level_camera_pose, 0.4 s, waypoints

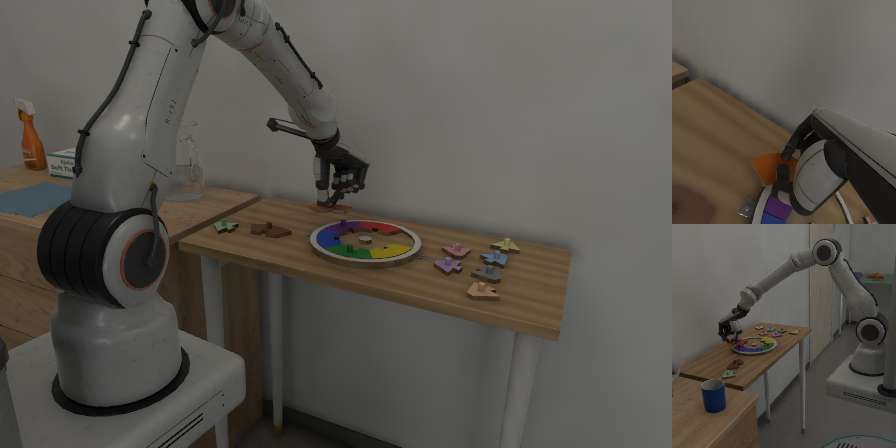R 1 413 1229, -1 100 0, 50 1 87, 0, tips 25 51 154, 26 80 157, 9 64 89, -14 61 79, -31 59 73. Base. Camera 469, 1 35 94, 100 -2 0
R500603557499600500550501587000t500500500i500500500m500500500r500500500l500500500 B500500500

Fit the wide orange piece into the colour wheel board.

R512603550500600499580500559000t501506498i501494497l501499501
